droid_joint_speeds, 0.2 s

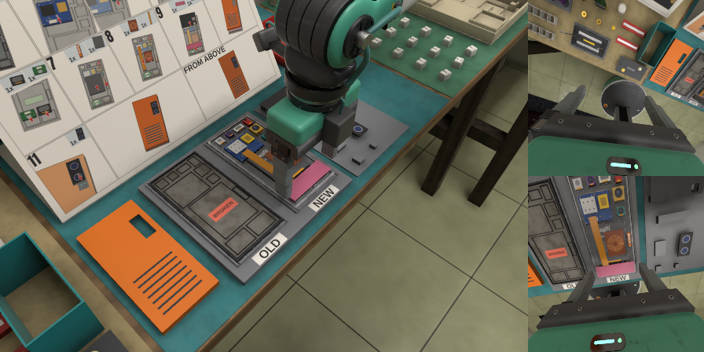R joints 91 56 -97 129 -93 85 -93, 437 -222 45, -1 -1 -100, -23 -97 1, 84. L joints 103 45 -81 113 -74 103 -109, 499 183 234, 0 0 -100, 0 -100 0, 110. Torso joints 530. Camera 306 128 467, 31 -56 -77, -87 -49 1

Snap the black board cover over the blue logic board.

[0.02, 0.20, 0.04, -0.22, 0.06, 0.03, -0.40, 0.25, 0.00, 0.00, 0.00, 0.00, 0.00, 0.00, 0.00, 0.00, 0.000]
